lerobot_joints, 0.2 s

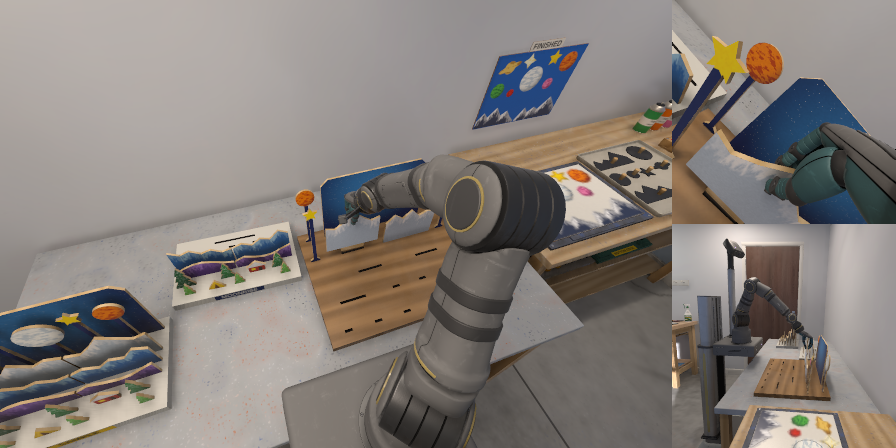R joints 49 26 39 116 -35 9 15, 519 -76 154, 0 0 -100, 100 1 0, 2, tips 13 32 105, 18 46 106, 3 46 106. Torso joints 591. Base. Head -18 49. Camera 13 134 761, 62 -20 -75, -31 -95 0
{"j1.pos": 48.7, "j2.pos": 26.2, "j3.pos": 38.8, "j4.pos": 115.5, "j5.pos": -35.3, "j6.pos": 8.8, "j7.pos": 14.6, "grip.pos": 2, "thumb_x.pos": 13.1, "thumb_y.pos": 31.8, "thumb_z.pos": 104.8, "index_x.pos": 17.7, "index_y.pos": 45.9, "index_z.pos": 106.0, "middle_x.pos": 3.4, "middle_y.pos": 46.3, "middle_z.pos": 105.9, "t1.pos": 591.2, "forward.pos": 0.0, "left.pos": 0.0, "turn_left.pos": 0.0, "pan.pos": -18.0, "tilt.pos": 49.0}

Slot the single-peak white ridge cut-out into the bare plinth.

{"j1.pos": 50.9, "j2.pos": 25.9, "j3.pos": 46.0, "j4.pos": 107.8, "j5.pos": -31.8, "j6.pos": 18.8, "j7.pos": 12.9, "grip.pos": 0, "thumb_x.pos": 14.0, "thumb_y.pos": 41.5, "thumb_z.pos": 101.6, "index_x.pos": 17.6, "index_y.pos": 40.0, "index_z.pos": 103.3, "middle_x.pos": 3.6, "middle_y.pos": 42.8, "middle_z.pos": 104.4, "t1.pos": 590.9, "forward.pos": 0.0, "left.pos": 0.0, "turn_left.pos": 0.0, "pan.pos": -18.0, "tilt.pos": 48.9}
